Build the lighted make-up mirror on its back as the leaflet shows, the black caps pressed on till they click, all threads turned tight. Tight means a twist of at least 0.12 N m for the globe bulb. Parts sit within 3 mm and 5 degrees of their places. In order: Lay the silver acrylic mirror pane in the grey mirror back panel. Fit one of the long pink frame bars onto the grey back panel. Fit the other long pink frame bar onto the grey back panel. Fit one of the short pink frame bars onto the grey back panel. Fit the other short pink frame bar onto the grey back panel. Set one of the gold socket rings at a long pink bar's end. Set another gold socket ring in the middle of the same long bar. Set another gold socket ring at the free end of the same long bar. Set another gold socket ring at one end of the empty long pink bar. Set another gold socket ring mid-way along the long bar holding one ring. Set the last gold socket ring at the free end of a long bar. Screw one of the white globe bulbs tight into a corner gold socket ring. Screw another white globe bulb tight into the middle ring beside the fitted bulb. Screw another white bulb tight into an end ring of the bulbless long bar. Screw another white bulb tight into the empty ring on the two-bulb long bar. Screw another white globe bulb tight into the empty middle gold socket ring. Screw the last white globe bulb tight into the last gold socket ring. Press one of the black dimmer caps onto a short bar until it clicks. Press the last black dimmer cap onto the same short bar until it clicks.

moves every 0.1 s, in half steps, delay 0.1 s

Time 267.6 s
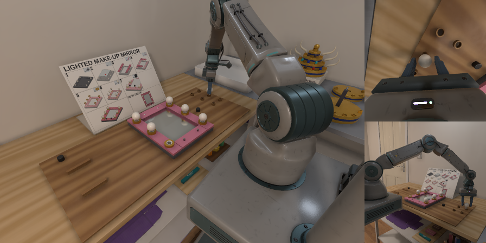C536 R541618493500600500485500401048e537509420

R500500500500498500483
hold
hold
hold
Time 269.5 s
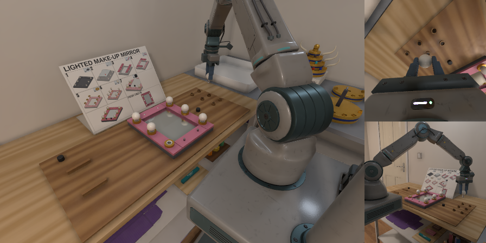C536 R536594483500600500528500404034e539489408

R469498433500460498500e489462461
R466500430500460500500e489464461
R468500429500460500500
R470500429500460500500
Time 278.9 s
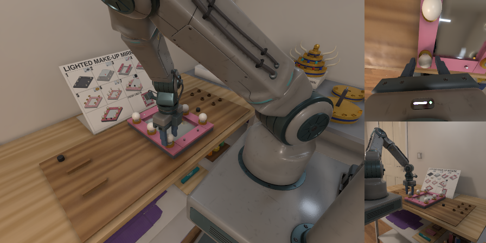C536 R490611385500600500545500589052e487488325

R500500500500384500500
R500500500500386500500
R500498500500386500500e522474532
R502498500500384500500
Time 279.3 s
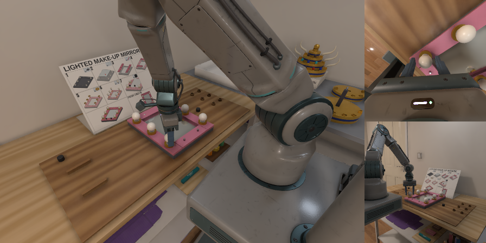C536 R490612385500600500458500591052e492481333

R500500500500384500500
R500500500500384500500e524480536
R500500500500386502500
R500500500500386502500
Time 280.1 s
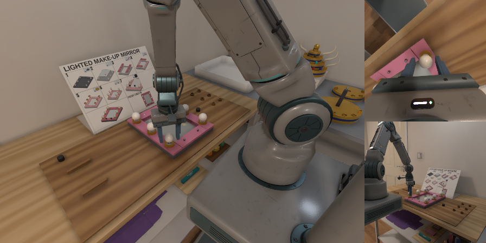C536 R490612384500600500412500453052e502473348

R500500500500386500500
R500500500502386500500
R498500500502384500500e518494527
R500500500500384500500
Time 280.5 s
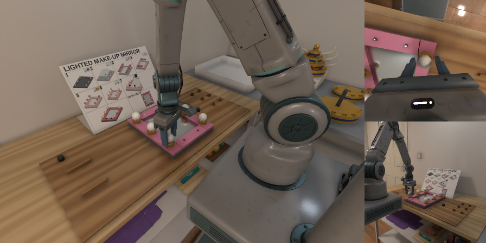C536 R490611385500600500473500404052e507471355

R500500500500386500500
R500500502500386500500
R502500500502386500500
R500500500502386500500
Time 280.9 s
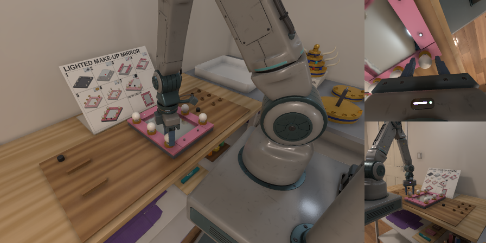C536 R490611385500600500551500414052e511470361

R500498500500386500500
R500498500500386500500e515498521
R500500500500386500500
R500502498502384500500
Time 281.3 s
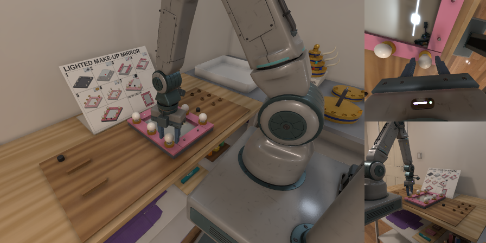C536 R490611385500600500597500478052e515470366

R500500500502384500500
R502500500500394500500
R500500500500432500500
R500500502500472500500
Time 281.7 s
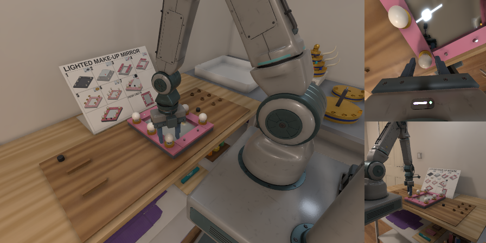C536 R490611384500600500586500552052e518470371

R500500500
hold
hold
R500500500500506500479
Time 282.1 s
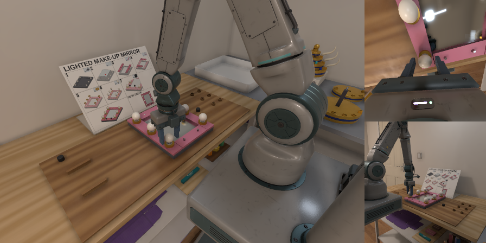C536 R490611385500600500583500556052e518470371

R500500500500516500500
R500500500500550500500
R500500500500588500500
R500500500498612500500
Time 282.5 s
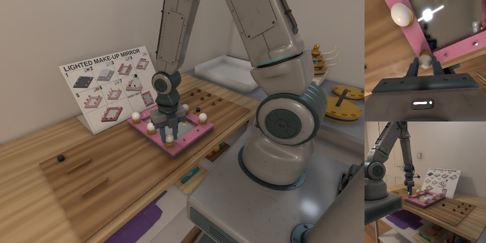C536 R490612384500600500596500527034e516470369

R500500500498616500496e481500471
R502500502500614500500
R502500502500614500500
R502500502500616500500
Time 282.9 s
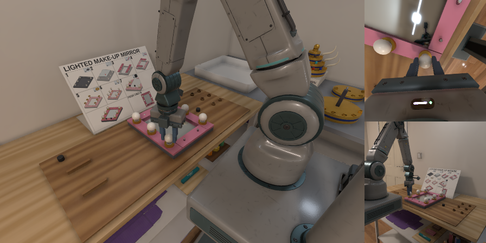C536 R490612384500600500586500448034e513470364

R502500502500616500500
R502500500500614500500
R502500500500614500500
R504500499498614500500e476506466
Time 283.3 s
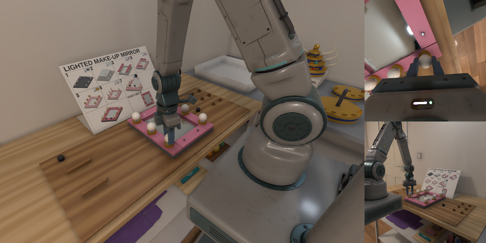C536 R490612385500600500531500405034e510471360

R504500499498614500500
R504500499498614498500
R504500499498616498500
R504500499498616500500
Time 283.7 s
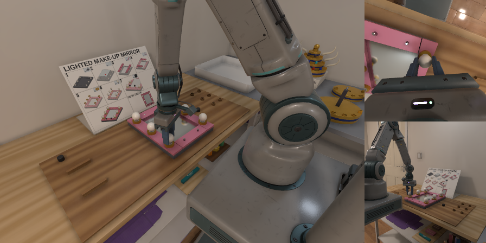C536 R490612385500600500444500417034e504472351

R503500497498614500500
R503500497498614500500
R503500497498614500500e470518458
R503502497498616500500
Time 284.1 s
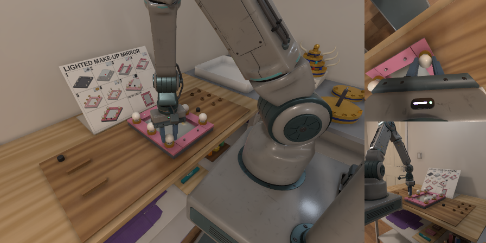C536 R490612385500600500404500473034e501474346

R502502498498616500500
R502502498498614500500
R502502498498614498500
R502502498498614498500e475526461
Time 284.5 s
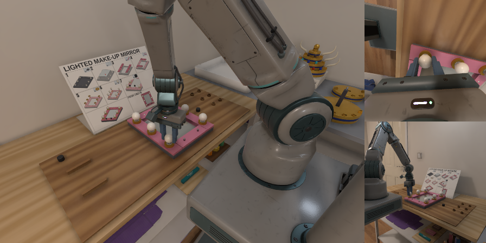C536 R490612385500600500414499551034e495478338

R502502498500614500500
R502502498500614500500
R502502498498616500500e474528465
R502502498498616500500
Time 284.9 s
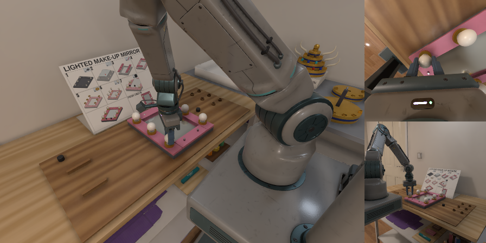C536 R490612385500600500478500597034e491483331

R500502500498616498500
R500502500498614498500
R500502500498614498500e481530471
R500502500500616500500
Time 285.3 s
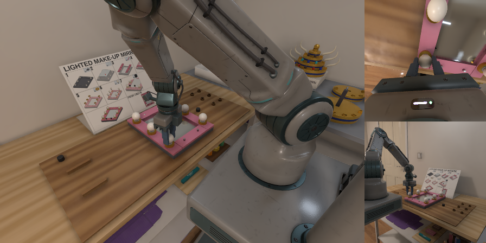C536 R490612385500600500563500578034e486489324

R500502500500608500500
R500502500500570500500
R500502500500530500500
hold
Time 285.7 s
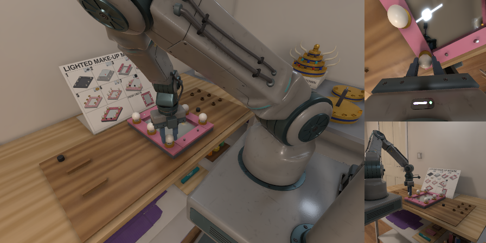C536 R490612385500600500593500536034e484493320

hold
R502502500500494500519
R502502500500484500500e497502503
R502502500500448500500
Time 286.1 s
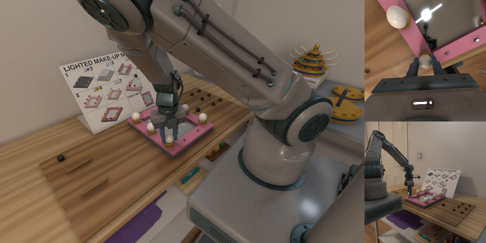C536 R490612384500600500592500539053e484493321

R500500500500410500500
R500500502500388500500e515476523
R500498502500384500500
R500498500500384500500
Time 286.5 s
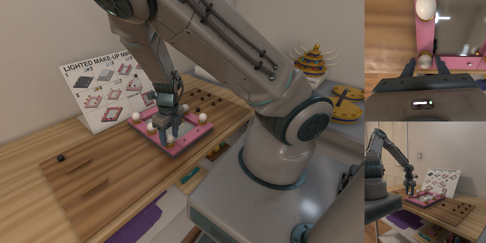C536 R490612385500600500545500589053e486488325

R500500500500384500500e516474527
R500500500502386500500
R500500500502386500500
R500500500500384500500e522476532
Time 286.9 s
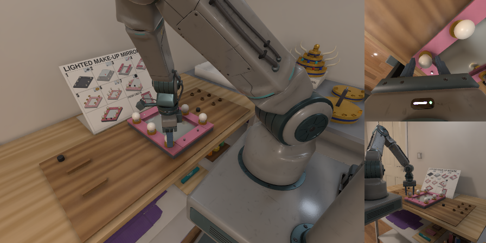C536 R490612384500600500467500594053e490483331

R500500502500384500500
R500500500500384500500
R502498500500384500500
R500498500500384500500e520480534
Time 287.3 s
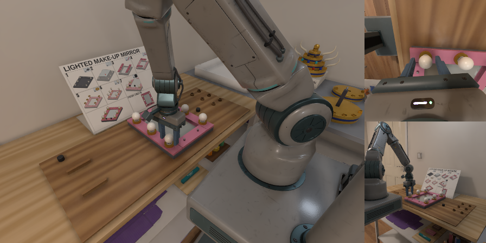C536 R490612385500600500409500541053e495478338

R500500500500386500500
R500500500500386500500
R500500500500386500500
R500498500502384500500
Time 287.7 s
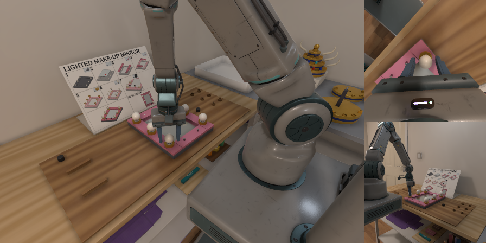C536 R490612385500600500404500472053e498475344

R500500500502384500500e523488532
R500500500500384500500
R500500500500386500500
R500498500500386500500
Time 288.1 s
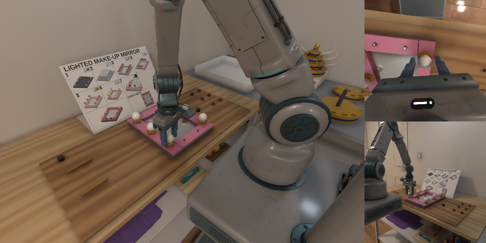C536 R490612385500600500464500407053e505472353

R502500500502386500500
R500500500502386500500
R500500500500386500500e516496525
R500500502500384500500
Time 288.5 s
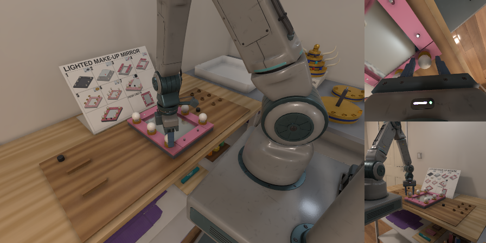C536 R490612384500600500542500409053e509471359

R500500500500384500500
R500500500502386500500
R500500500502386500500
R500500500500386500500
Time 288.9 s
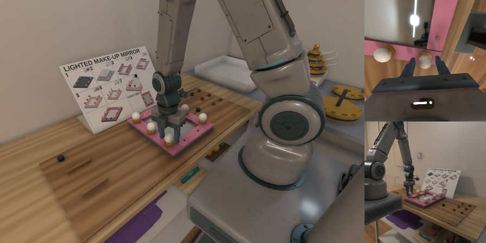C536 R490612384500600500595500468053e513470365

R500500500500386500500
R500498500500386500500
R500498500500392500500
R500500500500430500500e508500510
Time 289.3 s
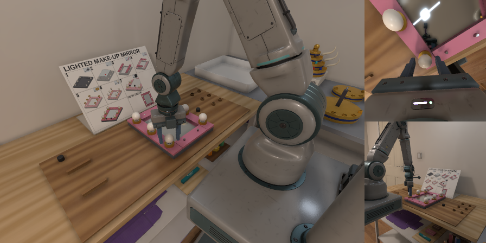C536 R490612384500600500589500546053e517470371

hold
hold
hold
R500500502500500500500
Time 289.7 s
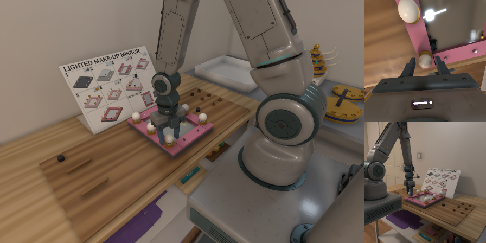C536 R490612384500600500583500556053e517470370

hold
hold
R502500500500504500476
R502500500500516500500
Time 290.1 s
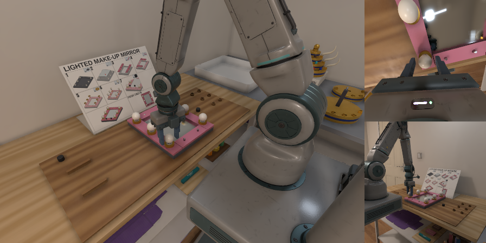C536 R490612385500600500583500556053e517471370

R500500500500552500500
R500500500500592500500
R500500500500614500500
R500500502500618500494
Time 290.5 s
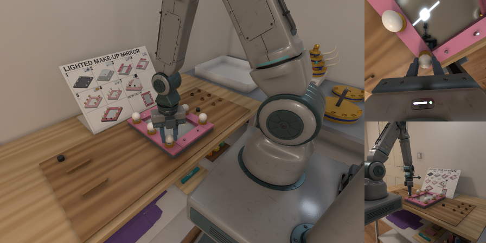C536 R490612384500600500600500505033e514470367

R500500502500618500500
R502500502500618500500
R502500502500618500500e479502470
R502498502500618500500
